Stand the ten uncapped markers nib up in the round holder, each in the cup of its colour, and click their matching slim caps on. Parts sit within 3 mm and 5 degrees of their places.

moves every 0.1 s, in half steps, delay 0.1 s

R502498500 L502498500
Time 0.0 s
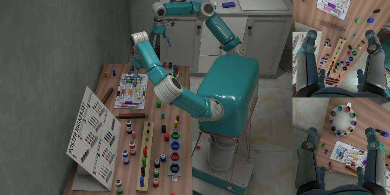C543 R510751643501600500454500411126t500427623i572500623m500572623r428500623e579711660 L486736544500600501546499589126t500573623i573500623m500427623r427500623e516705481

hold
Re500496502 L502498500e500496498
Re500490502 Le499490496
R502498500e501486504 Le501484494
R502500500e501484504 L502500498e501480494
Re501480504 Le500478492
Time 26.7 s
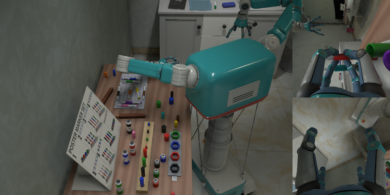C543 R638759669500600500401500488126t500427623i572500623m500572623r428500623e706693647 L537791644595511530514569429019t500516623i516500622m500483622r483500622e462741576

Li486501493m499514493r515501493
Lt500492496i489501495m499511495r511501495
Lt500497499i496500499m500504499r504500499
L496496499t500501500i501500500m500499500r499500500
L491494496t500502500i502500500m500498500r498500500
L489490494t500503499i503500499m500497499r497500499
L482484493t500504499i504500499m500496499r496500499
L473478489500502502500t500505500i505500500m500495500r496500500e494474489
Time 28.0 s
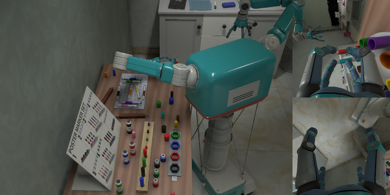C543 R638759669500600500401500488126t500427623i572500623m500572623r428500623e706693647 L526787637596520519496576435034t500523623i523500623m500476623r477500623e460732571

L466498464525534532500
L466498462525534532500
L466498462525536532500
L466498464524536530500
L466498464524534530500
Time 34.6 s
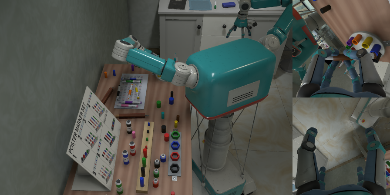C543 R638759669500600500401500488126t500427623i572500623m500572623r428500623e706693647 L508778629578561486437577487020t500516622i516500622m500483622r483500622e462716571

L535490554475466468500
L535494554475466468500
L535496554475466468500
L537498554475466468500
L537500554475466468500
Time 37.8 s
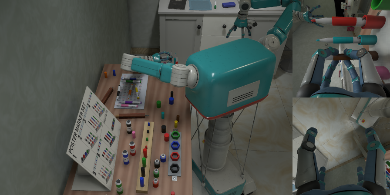C543 R638759669500600500401500488126t500427623i572500623m500572623r428500623e706693647 L528791660595510529515569429022t500517622i517500622m500482623r482500623e468745585

L480482492t500503500i503500500m500497500r497500500
L471474490500502502500i503500500
L462480485506508507500t500502500m500498500r498500500
L455488481511514512500t500502500i502500500m500498500r498500500
L452494477518522519500
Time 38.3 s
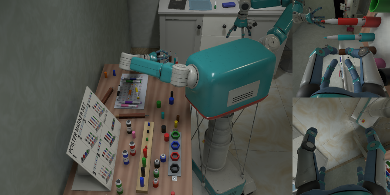C543 R638759669500600500401500488126t500427623i572500623m500572623r428500623e706693647 L520787657596512526510571430030t500521623i521500622m500478623r478500623e466741582

L452496477523530524500t500502500i502500500
L452498477524534528500i502500501m500499500r499500500
L452498477526536527500i501500501
L452500477526536527500
L454498477526534529500
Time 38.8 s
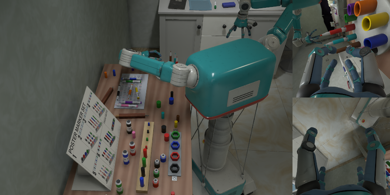C543 R638759669500600500401500488126t500427623i572500623m500572623r428500623e706693647 L507788650595532503474582450033t500524623i524500623m500477623r477500623e468737586

L454498477524534530500
L454498475524536528500t500500501e508474511
L454498475526536527500e506468507
L454498477526534527500e502466498
L454498475526534527500e496468491
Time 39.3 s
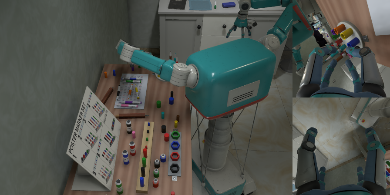C543 R638759669500600500401500488126t500427623i572500623m500572623r428500623e706693647 L494789644580558485440579484034t500524623i524500623m500477623r476500623e469729587

L454498475526534527500e493468485
L454500475526534527500e490470482
L456500476526534529500
L456498474526534529500
L456500472524534528500
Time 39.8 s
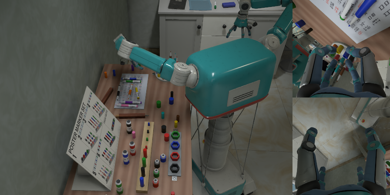C543 R638759669500600500401500488126t500427623i572500623m500572623r428500623e706693647 L482790638558579480424562519034t500524624i524500623m500477623r476500623e467722583

L454500475524534528500
L456500474526534527500
L456500474526534527500
L456502472526534527500
L456502472524534528500
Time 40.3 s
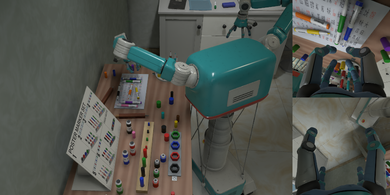C543 R638759669500600500401500488126t500427623i572500623m500572623r428500623e706693647 L469791631529595486423532555034t500524624i524500623m500477623r476500623e463713572

L458502476524530526500
L470508482518522519500
L483512489511514512500
L495508495505508505500
hold
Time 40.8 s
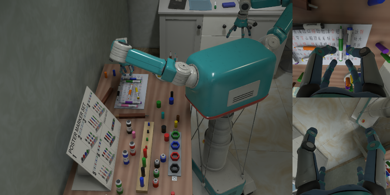C543 R638759669500600500401500488126t500427623i572500623m500572623r428500623e706693647 L459794626507600500436505577034t500524624i524500623m500477623r476500623e460710560

hold
L502512498
L501528496500498500500
L503540493
L503542493500498500500
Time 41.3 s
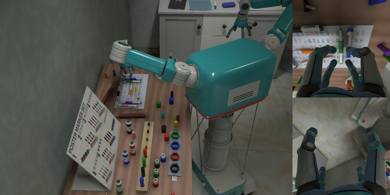C543 R638759669500600500401500488126t500427623i572500623m500572623r428500623e706693647 L459797626507600500436505577034t500524624i524500623m500477623r476500623e460712560

L503540495
L502534498e501514514
L502524498e502506512
L501516496
L501510494
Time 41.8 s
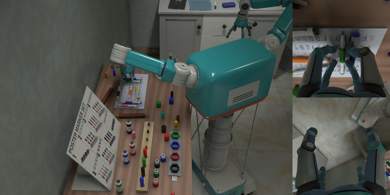C543 R638759669500600500401500488126t500427623i572500623m500572623r428500623e706693647 L459808625507600500435505576034t500524624i524500623m500477623r476500623e460716563

L498508492
L499502496
hold
hold
L500502498t500494500i495500500m500504500r505500500
L500504498
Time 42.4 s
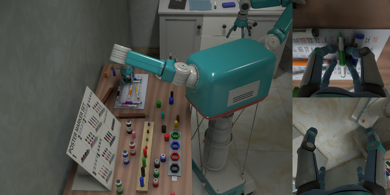C543 R638759669500600500401500488126t500427623i572500623m500572623r428500623e706693647 L459809624507600500435504576033t500524623i523500623m500477623r476500623e459716563

Lt500494500i495500500m500505500r505500500
Lt500494500i495500500m500505500r505500500
Lt500499500i499500500m500505500r505500500
Lt500498499i498500499m500501499r501500499
Lt500494497i492500497m500507497r507500497
L503498495t500490495i486500493m500513493r513500493
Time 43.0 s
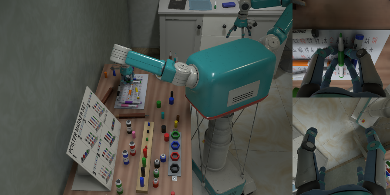C543 R638759669500600500401500488126t500427623i572500623m500572623r428500623e706693647 L459810624507600500435504576023t500518624i519500623m500481623r482500623e459716563

L503484495t500487494i482500492m500517492r517500492
L502466500498498500500
L506456501492492500500i484500492r515500492
L514456497484486499500m500515493
L525462493475476497500
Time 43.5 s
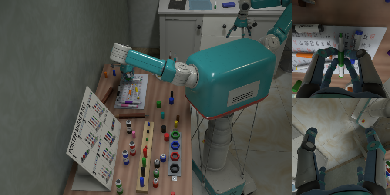C543 R638759669500600500401500488126t500427623i572500623m500572623r428500623e706693647 L460802623507600494431509572019t500516623i517500623m500483622r484500622e460713563

L535470491467466497500
L539476490462462495500
L539478490460462496500
L540480488460462496500
L540480488460462496500
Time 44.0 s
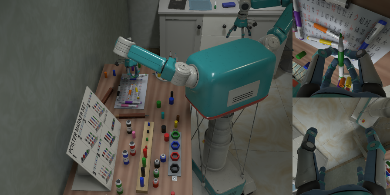C543 R638759669500600500401500488126t500427623i572500623m500572623r428500623e706693647 L470796621517593468414530542019t500516623i517500623m500483623r484500622e464712572

L540482488460462496500
L540482488463462497500
L540482488463462497500
L541482490460462496500
L541482492460462496500
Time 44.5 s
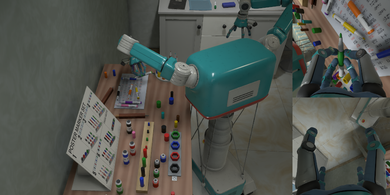C543 R638759669500600500401500488126t500427623i572500623m500572623r428500623e706693647 L482791617538574445409540491019t500516623i517500623m500483623r484500622e469716583

L543482491462462495500e510512520
L544482493462462495500
L542484497462462495500
L541486500462462495500
L543484499460462496500
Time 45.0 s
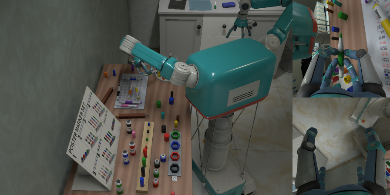C543 R638759669500600500401500488126t500427623i572500623m500572623r428500623e706693647 L494786616562551440422533446019t500516623i517500623m500483623r484500622e471720587

L544484503460462496500
L544484505462462495500
L542486508463462497500e488520490
L541486510463462497500
L541486512462462495500
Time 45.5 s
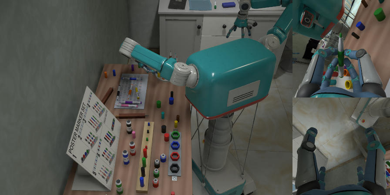C543 R638759669500600500401500488126t500427623i572500623m500572623r428500623e706693647 L506783618583528452448510415019t500516623i517500623m500483623r484500622e469724586

L542486516460462496500
L540488518460462496500
L539488519462462495500
L539488519463462497500
L539488521463462497500
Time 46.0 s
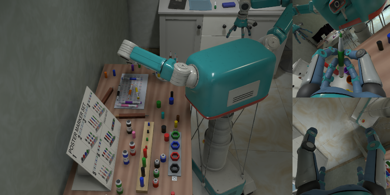C543 R638759669500600500401500488126t500427623i572500623m500572623r428500623e706693647 L517780624596512475478481404019t500516623i517500623m500483623r484500622e467724584

L539488523462460495500t500489495m501515492r514500493
L539488521462460495500
L539488521463462497500
L539488521463464497500
L539488521465464497500
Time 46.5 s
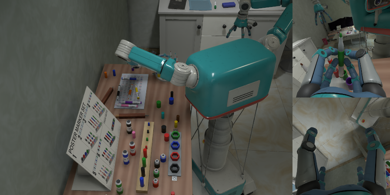C543 R638759669500600500401500488126t500427623i572500623m500572623r428500623e706693647 L527777631600505508510448415019t500516623i517500623m500483622r484500622e465721579

L537490519467468497500m501515493
L522502510475476497500m501515493
L508514500485484499500m501515492e500502500
L502512498494492499500m501515492e500504502
Lm501515492r514501493
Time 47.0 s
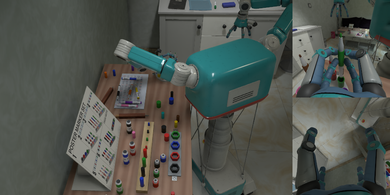C543 R638759669500600500401500488126t500427623i572500623m500572623r428500623e706693647 L533778635595507530526429434019t500516623i517500623m500483622r484500622e464719576

L500498498m501515492r514501493
Lm501515492r514501493
Lm502515492r514501493
Lm502515492r514501493
L502502500m502515492r514501493
L502512500502500502500m502515492r514501493
L502520500m502515492r514501493
